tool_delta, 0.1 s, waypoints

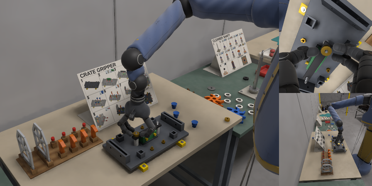R -1 828 1059, -1 100 0, -93 -1 37, 32, tips 0 -28 158, 15 27 160, -15 27 160. Base. Camera 919, 1 50 86, 100 -1 0

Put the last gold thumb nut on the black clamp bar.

R501500500500500499499t500500500i500499501m500499499 B500500501
